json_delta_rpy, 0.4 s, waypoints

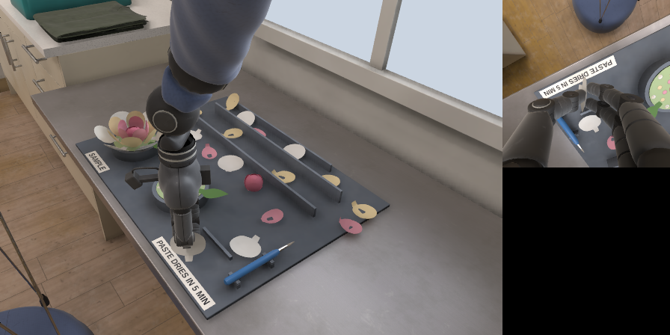R 268 -528 79, 2 1 -100, 77 64 2, 0, tips 0 -11 176, 15 10 177, -15 8 178. Base. Camera -132 -900 634, 69 41 -60, 53 -85 3

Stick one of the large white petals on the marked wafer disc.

{"arm": {"position": {"x": -0.2, "y": -0.2, "z": 18.0}, "rotation": {"roll": 0.0, "pitch": 0.1, "yaw": 0.0}, "thumb": {"thumb_x": 0.0, "thumb_y": 4.7, "thumb_z": -1.9}, "index": {"index_x": 0.0, "index_y": -3.0, "index_z": -0.7}, "middle": {"middle_x": 0.0, "middle_y": -3.8, "middle_z": -1.8}}}
